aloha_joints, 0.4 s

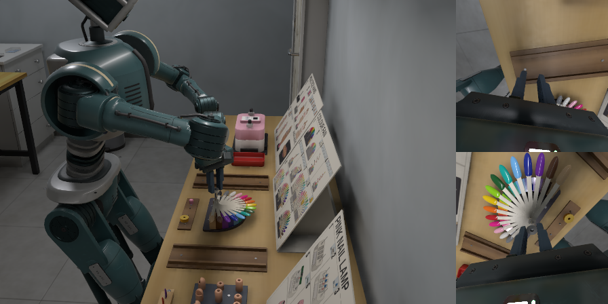R joints 80 13 -105 108 -105 77 -37, 334 8 98, 1 0 -100, -71 -70 -1, 21. L joints 31 61 -61 133 54 -89 135, 284 229 73, 0 1 -100, 94 -35 0, 23. Torso joints 420. Base. Camera 486 -1242 781, -8 91 -41, 100 8 -1
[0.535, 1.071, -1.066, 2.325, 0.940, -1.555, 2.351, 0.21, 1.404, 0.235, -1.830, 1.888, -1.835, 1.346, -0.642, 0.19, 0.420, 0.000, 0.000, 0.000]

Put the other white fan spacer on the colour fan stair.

[0.535, 1.071, -1.066, 2.325, 0.940, -1.555, 2.351, 0.21, 1.358, 0.224, -1.869, 1.845, -1.882, 1.307, -0.661, 0.33, 0.419, 0.000, 0.000, 0.000]
